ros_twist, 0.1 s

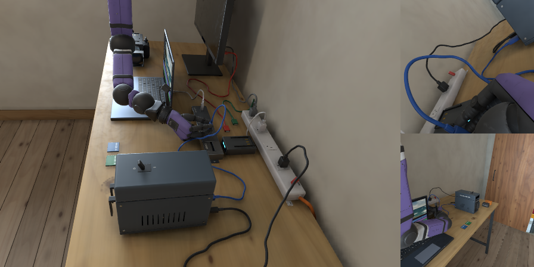R 282 -379 61, 98 10 -16, 8 -99 -11, 14, tips 15 26 125, 23 54 121, 4 57 126, -8 26 69, -18 28 64. Base. Camera 53 -1050 595, 23 75 -63, 97 -19 12

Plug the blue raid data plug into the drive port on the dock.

twist: {linear: {x: 0.002, y: 0.002, z: -0.008}, angular: {x: -0.01, y: 0.00, z: 0.05}}
gripper: {position: 0.000}
thumb: {thumb_x: 0.000, thumb_y: 0.000, thumb_z: 0.000}
index: {index_x: 0.000, index_y: 0.000, index_z: 0.000}
middle: {middle_x: 0.000, middle_y: 0.000, middle_z: 0.000}
ring: {ring_x: 0.000, ring_y: 0.000, ring_z: 0.000}
little: {little_x: 0.000, little_y: 0.000, little_z: 0.000}
cmd_vel: {linear: {x: 0.000, y: 0.000}, angular: {z: 0.00}}
